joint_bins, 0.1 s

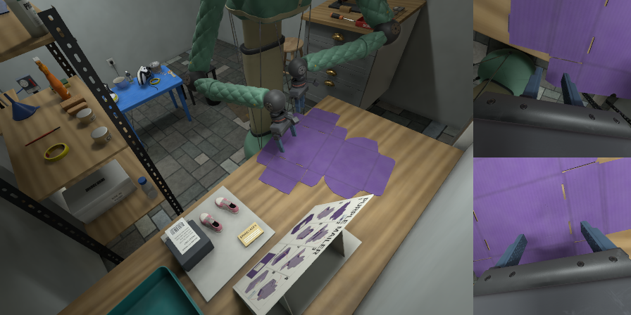R joints -1 31 -16 114 31 -82 -3, 617 -284 76, 28 16 -95, 49 -87 0, 100. L joints 38 22 -92 116 25 -93 123, 422 -87 49, 20 2 -98, 49 -87 8, 36. Torso joints 929. Base. Camera 1234 -705 860, -63 18 -76, 41 90 -13

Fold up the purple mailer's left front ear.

134 124 122 119 124 127 128 232 128 128 128 127 128 129 128 84 128 128 128 128
